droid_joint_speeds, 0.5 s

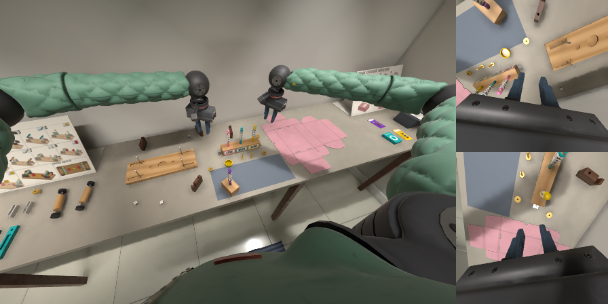R joints 84 70 -90 113 -95 86 104, 689 -425 206, 0 0 -100, 87 49 0, 31. L joints 93 22 -97 108 90 -83 -131, 669 -81 232, 0 0 -100, 59 81 0, 31. Torso joints 714. Base. Head -17 49. Camera 138 -28 689, 62 -19 -76, -30 -95 0

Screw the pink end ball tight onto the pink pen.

done
